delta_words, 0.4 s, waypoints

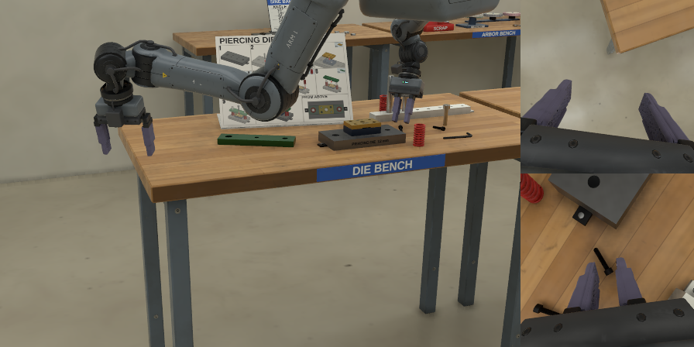R 424 531 2049, -20 91 -37, -88 0 48, 26. L -302 449 1494, 6 97 24, 98 -1 -19, 94. Base. Camera 566, 0 32 95, 100 1 0

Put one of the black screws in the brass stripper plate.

R left 2 down 15 near 4 tipaway 0 L right 0 B500500500
